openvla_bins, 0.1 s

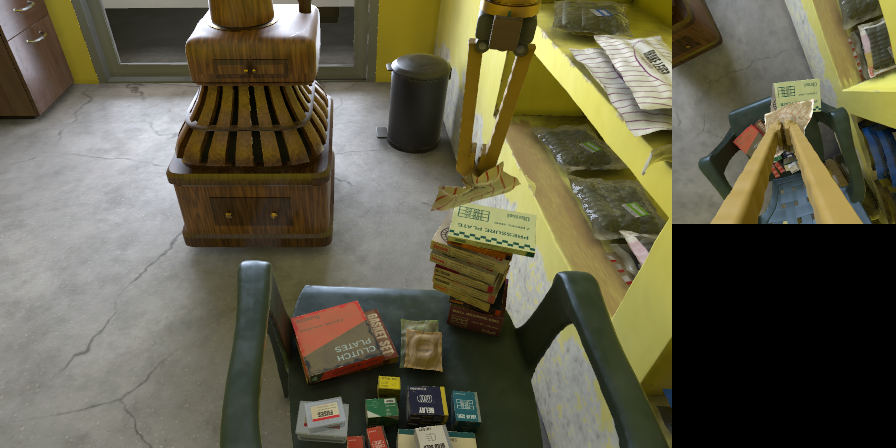R 212 -94 729, 1 76 64, 96 18 -22, 0. Camera 1167, -1 -76 -64

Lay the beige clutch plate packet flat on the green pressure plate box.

142 124 135 128 129 129 0
